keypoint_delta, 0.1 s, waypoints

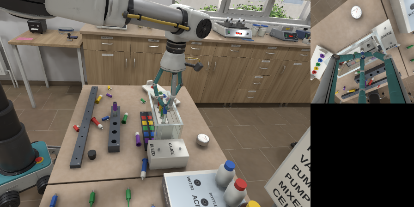R 79 372 555, 0 100 0, -78 0 -62, 10, tips 0 -9 198, 11 6 199, -11 6 199. Base. Camera 526, 6 55 83, 100 -10 0

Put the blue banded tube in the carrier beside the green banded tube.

R501504501492501493507501505t500507498i484493494m515492494 B500500501
